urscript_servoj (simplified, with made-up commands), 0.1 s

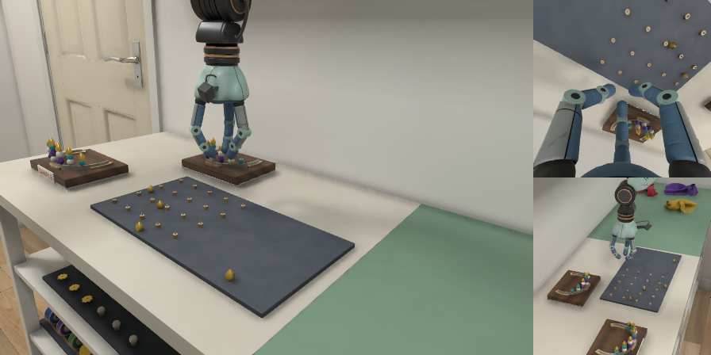R joints -7 33 97 -1 41 -83, 511 65 111, 2 0 -100, -2 100 0, 23, tips 0 -20 146, 17 10 146, -16 10 147. Torso joints 286. Base. Camera 57 -414 303, 72 60 -35, 65 -76 4
servoj([-0.1223, 0.5834, 1.6951, -0.0191, 0.7230, -1.4573])
rq_move(214)
set_thumb([0.000, -0.020, 0.146])
set_index([0.017, 0.010, 0.146])
set_middle([-0.016, 0.010, 0.147])
set_torso([0.286])
set_base([0.000, 0.000, 0.0000])

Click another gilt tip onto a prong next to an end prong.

servoj([-0.0389, 0.5138, 1.8568, 0.0000, 0.6391, -1.5455])
set_thumb([0.000, -0.019, 0.147])
set_middle([-0.017, 0.010, 0.147])
set_base([0.000, 0.000, -0.0001])
